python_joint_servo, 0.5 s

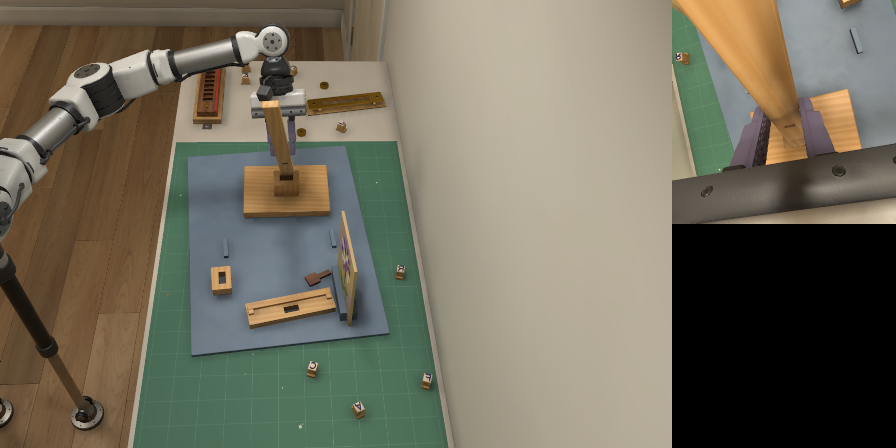R joints -76 86 74 69 70 100 91, 723 324 209, 10 -48 -87, -99 -6 -9, 29. Torso joints 668. Base. Camera 803 -699 1182, 3 65 -76, 100 1 5
arm.servo_j([-1.333, 1.494, 1.299, 1.207, 1.224, 1.740, 1.589])
arm.gripper.move(0.029)
torso.move(0.668)
base.move(0.000, 0.000, 0.000)

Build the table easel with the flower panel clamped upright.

arm.servo_j([-1.338, 1.475, 1.312, 1.206, 1.239, 1.726, 1.607])
arm.gripper.move(0.000)
